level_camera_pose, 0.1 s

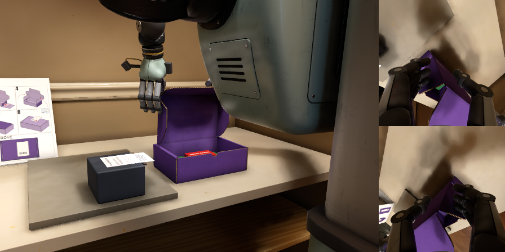R 106 117 1010, -27 95 13, 91 30 -27, 44, tips 0 -31 144, 23 31 146, 0 31 146, -23 33 146. L -98 117 897, 3 95 30, 25 -30 92, 45, tips 0 32 145, 23 -31 146, 0 -30 146, -23 -33 147. Base. Camera 321, 0 20 98, 100 -2 0
R527529502473595513591530473044t500500500i500500500m500500500r500500500 L475529474503595530525470592045t500500500i500500500m500500500r500500500 B500500500

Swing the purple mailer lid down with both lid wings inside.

R527531498469593519590535475042t500499500i500500501m500500501r500497500 L479531471501593536525465590045t500501500r500502499
